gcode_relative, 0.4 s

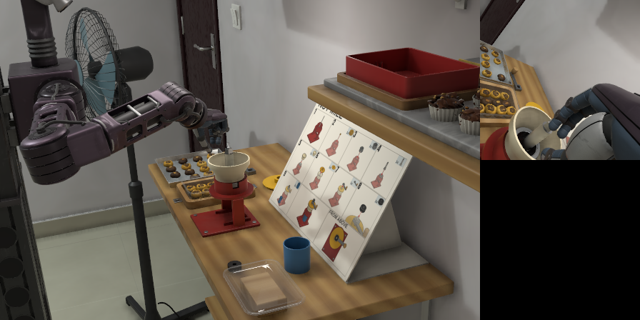R 377 -290 219, 23 19 -95, 67 68 30, 19, tips 13 23 104, 20 55 105, 6 55 105, -9 34 56, -18 33 50. Base. Camera 51 -1524 666, 28 89 -36, 95 -32 -6

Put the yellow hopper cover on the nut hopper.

G91 G1 X0.1 Y5.3 Z1.4 A-0.1 B0.0 C0.0 S18.8
M100 (base) 1.1 68.3 -0.1
